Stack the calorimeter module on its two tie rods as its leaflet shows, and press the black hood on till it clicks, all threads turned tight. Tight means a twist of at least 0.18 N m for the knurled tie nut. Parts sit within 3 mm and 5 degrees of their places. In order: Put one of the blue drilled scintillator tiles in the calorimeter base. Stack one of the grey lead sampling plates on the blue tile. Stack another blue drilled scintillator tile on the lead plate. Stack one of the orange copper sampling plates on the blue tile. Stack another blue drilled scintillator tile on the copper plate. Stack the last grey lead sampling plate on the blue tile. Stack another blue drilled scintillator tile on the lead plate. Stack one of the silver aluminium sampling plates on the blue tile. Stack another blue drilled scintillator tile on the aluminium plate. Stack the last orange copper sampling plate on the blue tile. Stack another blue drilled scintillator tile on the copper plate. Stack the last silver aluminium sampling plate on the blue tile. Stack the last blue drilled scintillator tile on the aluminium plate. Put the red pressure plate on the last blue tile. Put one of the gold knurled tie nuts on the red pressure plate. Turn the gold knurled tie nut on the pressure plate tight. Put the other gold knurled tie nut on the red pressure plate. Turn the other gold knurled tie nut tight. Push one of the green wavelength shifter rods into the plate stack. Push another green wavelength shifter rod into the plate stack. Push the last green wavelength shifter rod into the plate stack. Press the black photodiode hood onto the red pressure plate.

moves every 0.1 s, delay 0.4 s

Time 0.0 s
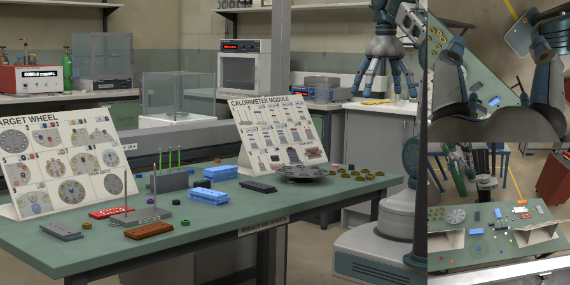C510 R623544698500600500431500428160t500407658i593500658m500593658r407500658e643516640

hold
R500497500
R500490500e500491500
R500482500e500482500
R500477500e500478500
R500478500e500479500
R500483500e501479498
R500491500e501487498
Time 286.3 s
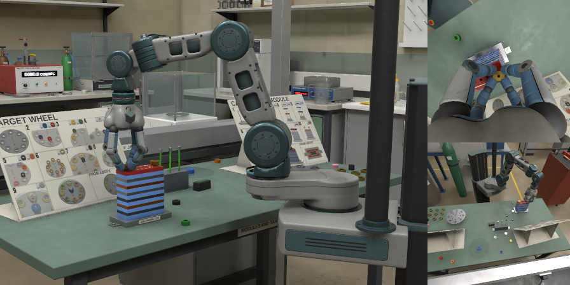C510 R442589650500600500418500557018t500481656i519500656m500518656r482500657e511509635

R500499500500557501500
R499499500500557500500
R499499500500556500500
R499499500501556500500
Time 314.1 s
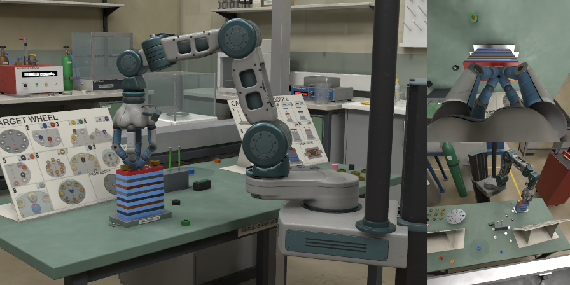C510 R447588655500600500400500506006t500488657i513500657m500513657r487500657e515507637

Rt500496500i504500500m500504500r496500500
Rt500489499i510500499m500510499r490500499
Rt500488499i511500500m500511499r488500499
Rt500492500i507500500m500507500r492500500
Ri503500501
R500494500i502500501
R499485500
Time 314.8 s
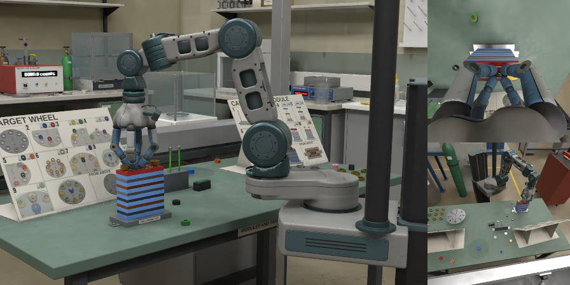C510 R447588655500600500400500506022t500480657i520500657m500521657r480500657e516507637

R500481504
R503482510
R506485524
R508486541
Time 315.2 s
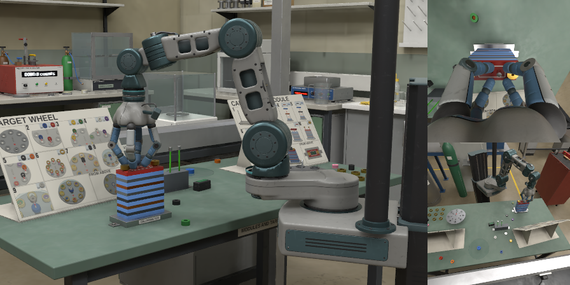C510 R447586655500600500400500506032t500474657i525500657m500526657r475500657e516507637

R510488553
R512490559
R512491562
R511492563
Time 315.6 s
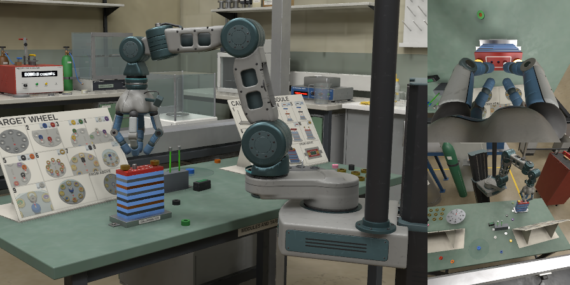C510 R449579662500600500400500506032t500474657i526500658m500526657r475500657e517507639

R510495563
R510499562
R512503562
R513505562
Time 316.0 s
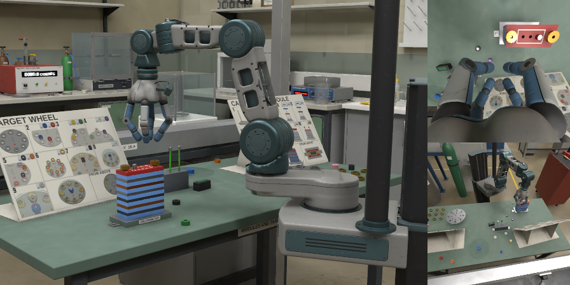C510 R454575687500600500400500506032t500474657i526500658m500526657r475500657e517507650

R513507561
R512509558
R510511548
R507512532
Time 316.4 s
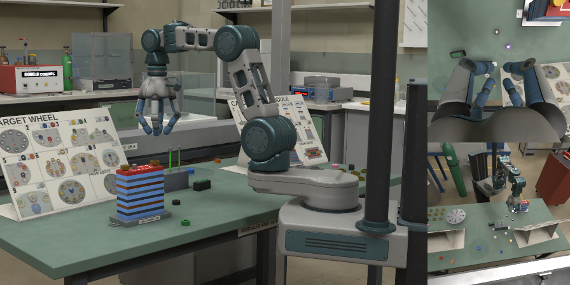C510 R458574710500600499400500506032t500474657i526500658m500526657r475500657e515510666

R504509517
R501504506
hold
hold
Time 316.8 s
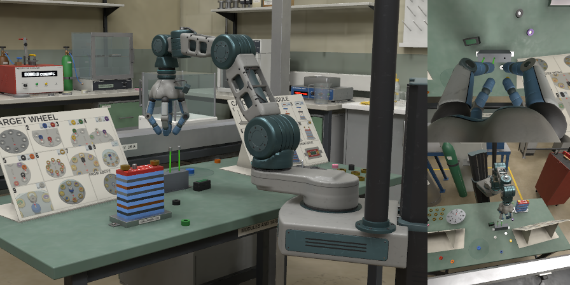C510 R465579736500600499400500506032t500474657i526500658m500526657r475500657e513516682

hold
hold
hold
hold
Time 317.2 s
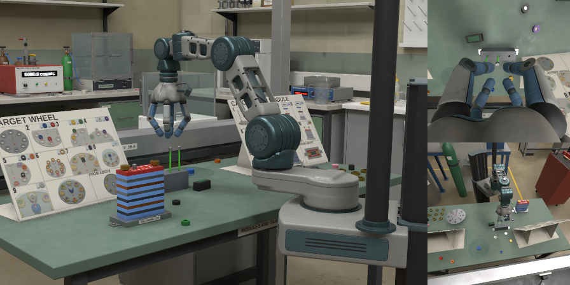C510 R465580739500600500400500506032t500474657i526500658m500526657r475500657e513517685

hold
R501508500t500502499i496500499m500497499r503500499
R501516500t500506497i490500496m500491496r509500496
R501521500t500502500i496500499m500497499r504500499
R501521500t500505499i492500497m500492497r508500497
R501518500t500508497i488500494m500488495r512500494e496502497
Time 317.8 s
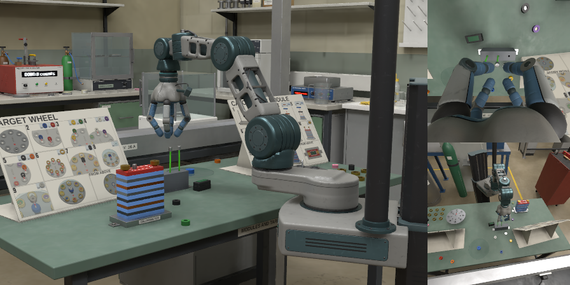C510 R465581739500600500400500506032t500474657i526500658m500525657r475500657e513517685

R500513500t500498501i504500502m500504502r496500502
Rm500508504
R501502500
Ri505500502
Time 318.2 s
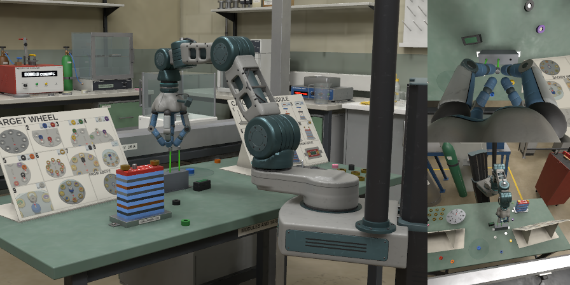C510 R466589739500600500400500506019t500480656i517500655m500518655r482500655e513517685

R500500500
hold
Rt500504500i495500500m500495500r504500500
hold
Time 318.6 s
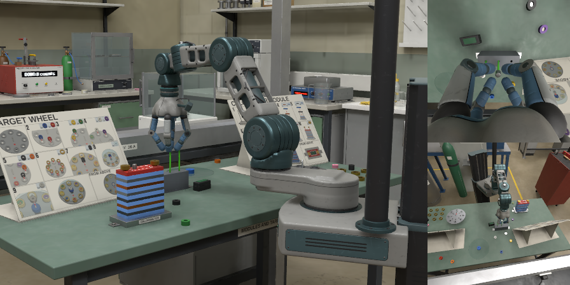C510 R466592739500600500400500506027t500477657i522500657m500523657r478500657e512518684

Rt500504500i495500500m500495500r504500500
Rt500504500i495500500m500495500r504500500
Rt500504500i495500500m500495500r504500500
Rt500504500i495500500m500495500r504500500
Rt500504500i495500500m500495500r505500500
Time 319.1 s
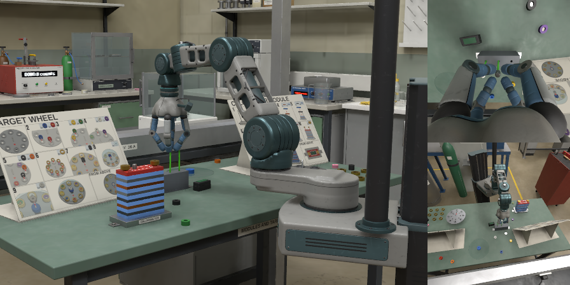C510 R466592739500600500400500506020t500480657i519500657m500519657r480500657e512518684

Rt500504500i495500500m500495500r505500500
Rt500502499i496500498m500496498r503500498
Rt500506497i490500494m500490494r509500495
Rt500510493i483500489m500483489r516500490
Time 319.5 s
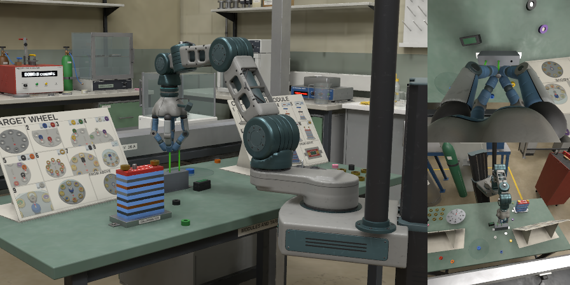C510 R466592739500600500400500506010t500485657i514500658m500514658r485500658e512518684

Rt500511494i482500489m500482489r517500490
hold
Rt500510495
R500494500
R500483500
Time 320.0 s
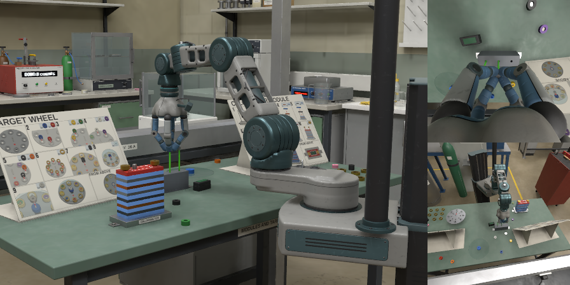C510 R466592739500600500400500506007t500487656i512500657m500512657r486500657e512518684

R500472500
R500465500
R499465497
R499472493
R497476482e497497487
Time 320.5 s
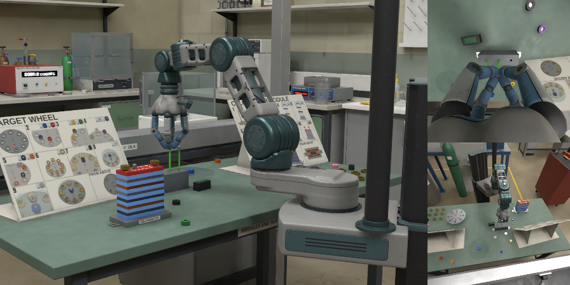C510 R466589739500600500400500506006t500487656i512500657m500512657r486500657e512518684

R494476466e497492474
R491475452e500488466
R490475446e503487465
R490476445e504489466
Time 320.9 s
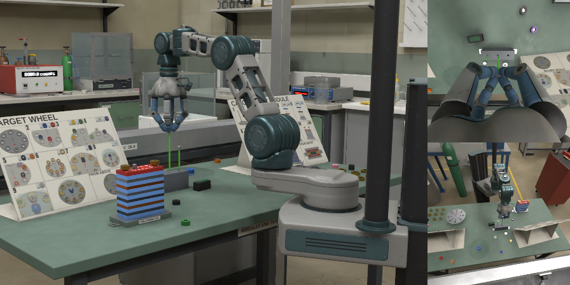C510 R465575737500600500400500506006t500487656i512500657m500512657r487500657e513517684

R489476444e503491467
R489477443e501493468
R488478443
R488481442
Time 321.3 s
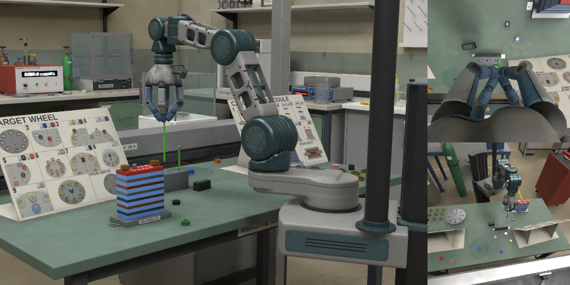C510 R462565720500600500400499506006t500487656i512500657m500512657r487500657e513512670

R489485441
R493490441
R497495443
R501499452
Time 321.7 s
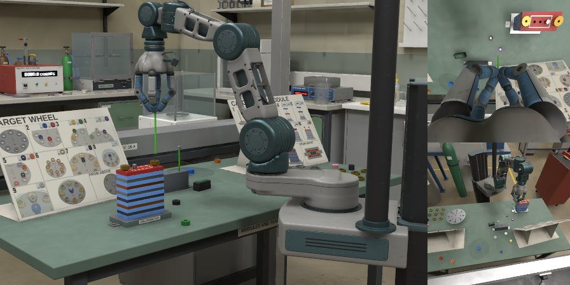C510 R457555696500600500400500506006t500487656i512500657m500512657r487500657e514509656

R502503466
R502505481
R501505492
hold
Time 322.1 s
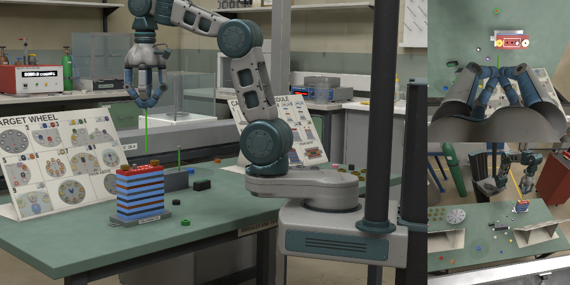C510 R453550671500600500400500506006t500487656i512500657m500512657r487500657e517507644

R500501500
hold
R500500500
R500500500500499500500
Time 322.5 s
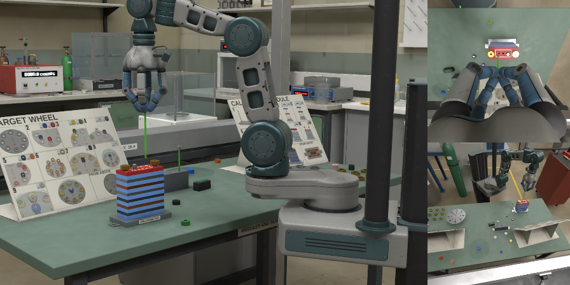C510 R454552661500600500400500506006t500487656i512500657m500512657r487500657e520506638

hold
hold
R499506499
R499511499
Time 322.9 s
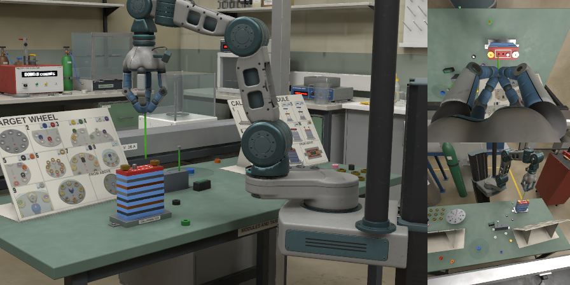C510 R454552660500600500400500506006t500487656i512500657m500512657r487500657e520506638

R499513499
R500511500
R500509500
R500508500
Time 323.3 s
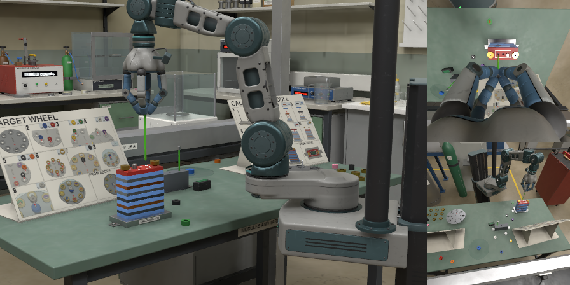C510 R454553660500600500400500505006t500487656i512500657m500512657r487500657e520506638

R500505500
hold
hold
R500510501
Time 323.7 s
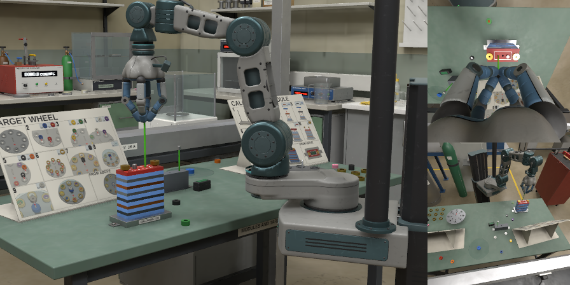C510 R453558660500600500400500505006t500487656i512500657m500512657r487500657e521506637

R501521501
R501528500
R500531500
R500534500
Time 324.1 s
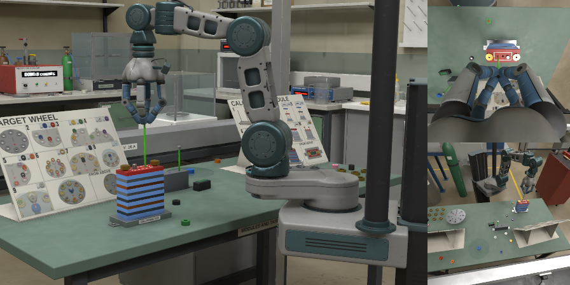C510 R453559660500600500400500505006t500487656i512500657m500512657r487500657e521506637

R500534500
R501532500
R501530500
R501523500
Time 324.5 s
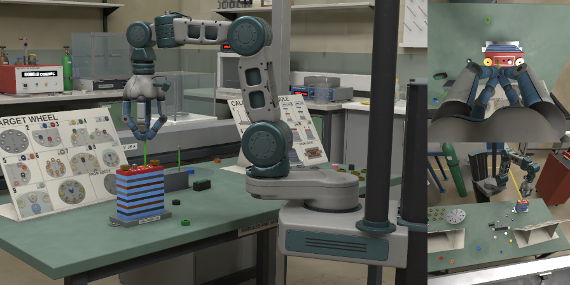C510 R453572660500600500400500505006t500487656i512500657m500512657r487500657e522506637

R500515500
R500507500
hold
hold
